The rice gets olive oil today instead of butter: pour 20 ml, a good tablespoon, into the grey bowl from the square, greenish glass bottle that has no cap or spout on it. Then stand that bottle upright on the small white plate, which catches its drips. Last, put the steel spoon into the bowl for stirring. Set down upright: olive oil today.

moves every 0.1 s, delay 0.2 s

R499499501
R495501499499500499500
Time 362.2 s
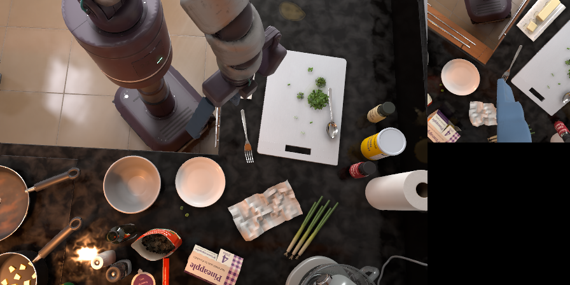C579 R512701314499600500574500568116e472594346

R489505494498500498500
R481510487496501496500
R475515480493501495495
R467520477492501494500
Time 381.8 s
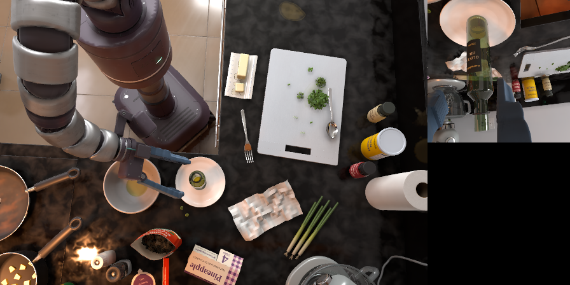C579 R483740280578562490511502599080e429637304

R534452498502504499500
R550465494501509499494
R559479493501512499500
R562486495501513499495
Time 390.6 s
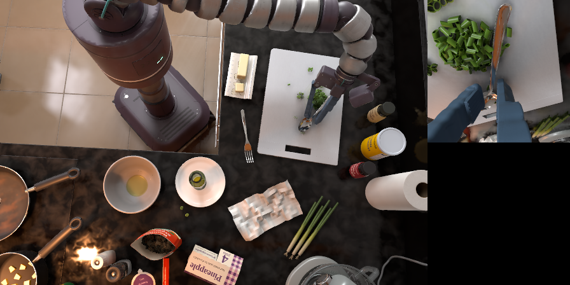C579 R590784324476584450590500457023e554702377

hold
hold
R498498500
R497496501e498496494
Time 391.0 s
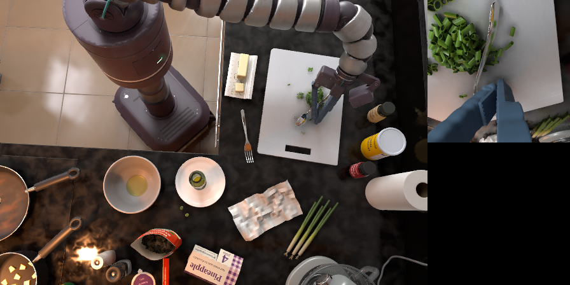C579 R590784324476584450590500457000e554701377

R495489501e498474490
R492481501
R490472504
R487468507
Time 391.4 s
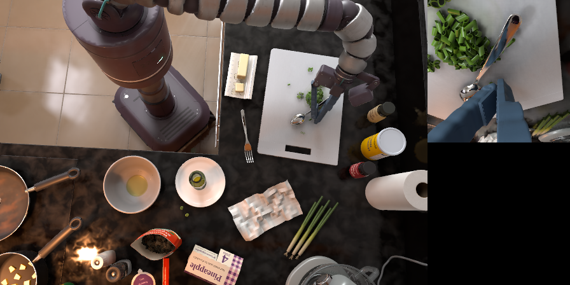C579 R589782324477583450591500458000e554696375

R489471505
R492479503
R497488502
R498495501
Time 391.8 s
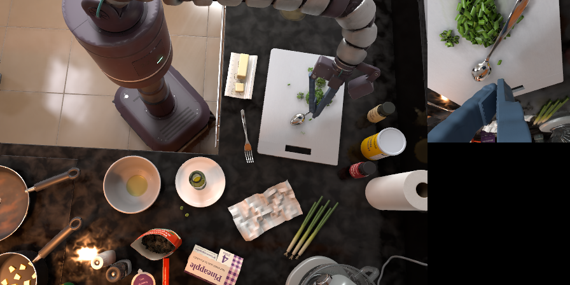C579 R584771326477583450591500458000e552677376

hold
hold
hold
hold
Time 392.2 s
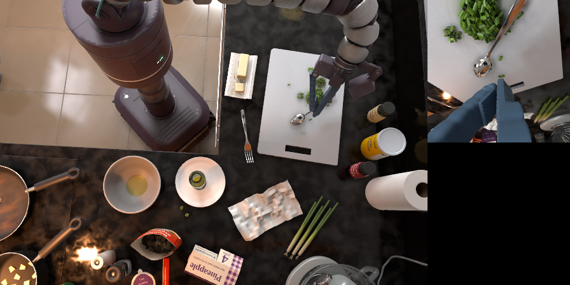C579 R584769326476584450590500457000e552674376

R498498500
hold
R498497500
hold
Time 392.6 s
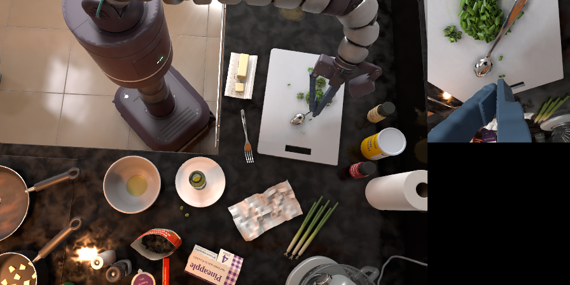C579 R584769326476584450590500457000e552674376

hold
R500499501502501498500
R502499502505502495510
R504498504508503493508
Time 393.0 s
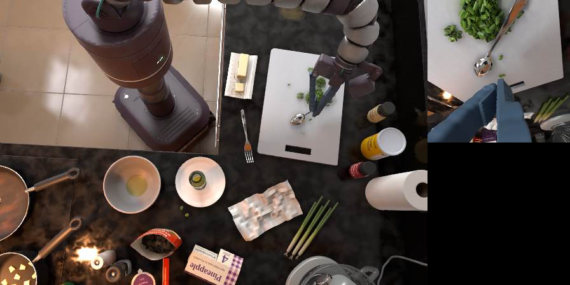C579 R584769327477584451590500457000e552674376

R506498506511504491513
R510497508514506487500
R513497509516507485511
R512497510518507484500
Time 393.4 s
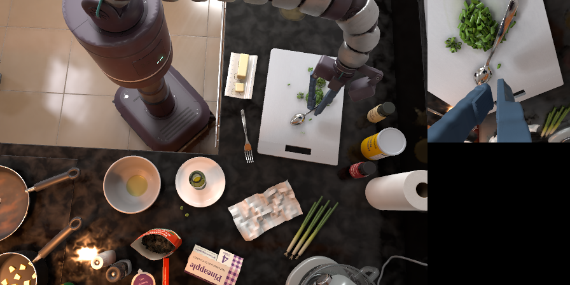C579 R587769329484592463588496452013e550668371

R513496510519508483507
R514496510519508483500
R515499511519508483505
R515499511519507483500
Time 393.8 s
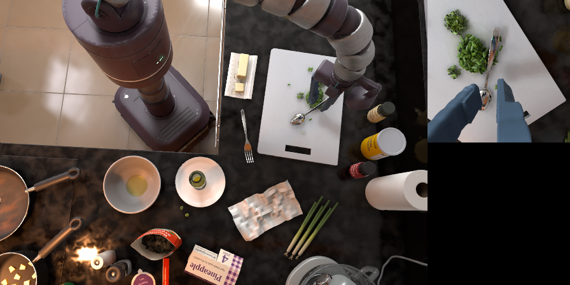C579 R593769333504599489579490440027e543658359

R514502511520507483503
R516504510520508482500
R516506510519508483503
R515507511518507484500
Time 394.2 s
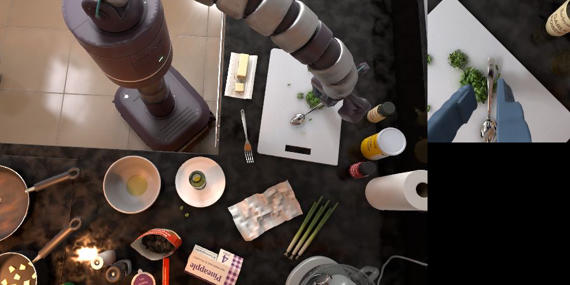C579 R600770338528595515569491428035e536657345

R514507510517507484500
R512505508514506486500
R509503506512505489500
R506502505509504492500
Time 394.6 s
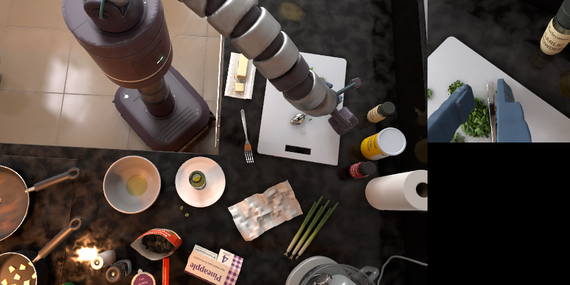C579 R607774342550580533559497419038e529668336

R504500502505503494503
R501498502502501496500
hold
hold
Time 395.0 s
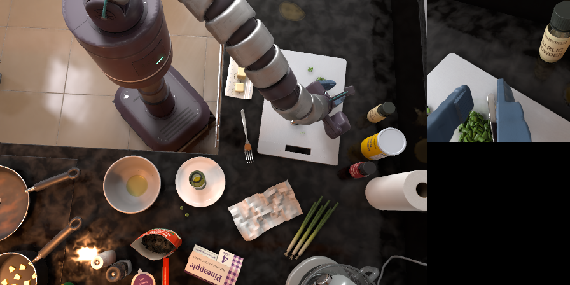C579 R610775343560571539554500416041e526677334

hold
hold
hold
R498500500500500500491
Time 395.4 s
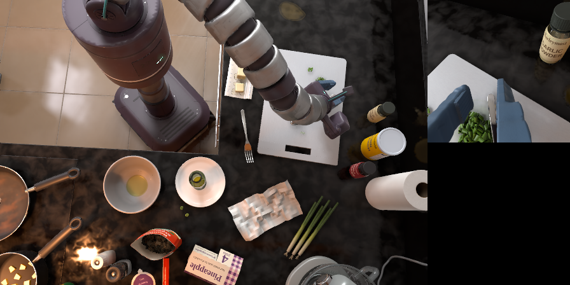C579 R610775343560570539554500416041e526677334

R497502500
R497503501
R496503501
R496504500
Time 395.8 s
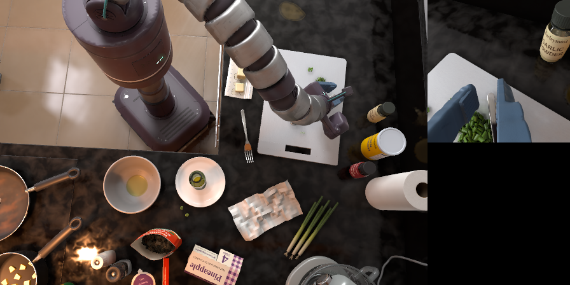C579 R610776343560570539554500416032e526678334

R496504500
R497503500500500500495
R498503500
R498504500
